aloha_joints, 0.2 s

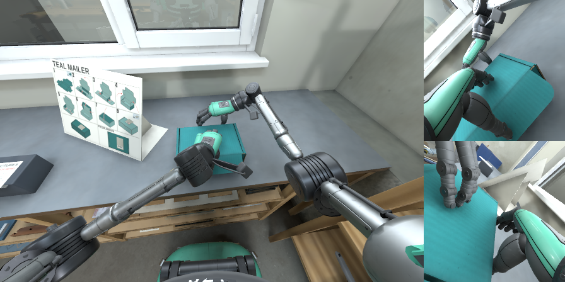R joints 57 8 -21 55 77 -86 -79, 595 -28 827, 1 35 -94, -6 94 34, 80, tips 15 -1 124, 21 95 126, 4 94 125, -12 95 122, -28 94 107. L joints 35 21 -57 127 -4 -85 47, 437 -36 853, 25 -6 -97, -93 27 -26, 96, tips 15 13 123, 21 -106 124, 4 -106 126, -13 -107 121, -28 -103 103. Torso joints 212. Base. Head -4 40. Camera 154 -5 1256, 64 -5 -76, -6 -100 1
[0.604, 0.358, -0.996, 2.210, -0.076, -1.490, 0.822, 1.00, 0.015, 0.013, 0.123, 0.021, -0.106, 0.124, 0.004, -0.106, 0.126, -0.013, -0.107, 0.121, -0.028, -0.103, 0.103, 0.995, 0.146, -0.375, 0.960, 1.349, -1.496, -1.377, 0.84, 0.015, -0.001, 0.124, 0.021, 0.095, 0.126, 0.004, 0.094, 0.125, -0.012, 0.095, 0.122, -0.028, 0.094, 0.107, 0.212, 0.000, 0.000, 0.000, -0.061, 0.707]

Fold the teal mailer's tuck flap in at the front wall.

[0.559, 0.410, -1.027, 2.221, -0.191, -1.372, 0.878, 1.00, 0.015, 0.013, 0.123, 0.021, -0.106, 0.124, 0.004, -0.106, 0.126, -0.013, -0.107, 0.122, -0.028, -0.105, 0.102, 0.996, 0.146, -0.375, 0.958, 1.348, -1.496, -1.379, 0.84, 0.015, -0.001, 0.124, 0.022, 0.094, 0.126, 0.004, 0.094, 0.125, -0.012, 0.095, 0.122, -0.028, 0.095, 0.107, 0.212, 0.000, 0.000, 0.000, -0.061, 0.707]
